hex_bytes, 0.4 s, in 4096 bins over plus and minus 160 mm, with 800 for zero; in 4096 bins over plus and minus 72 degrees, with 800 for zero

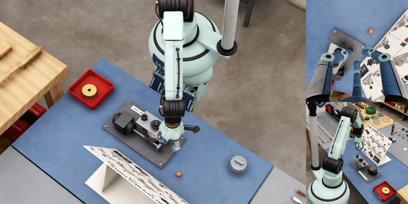R 66 1552 827, 0 100 0, -61 0 -79, 30, tips 0 -23 146, 20 12 147, -20 12 147. Base. Camera 1711, 0 84 55, 100 0 0

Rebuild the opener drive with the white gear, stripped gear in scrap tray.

AD295EA45800800800C83800800800800800800800800800800800800
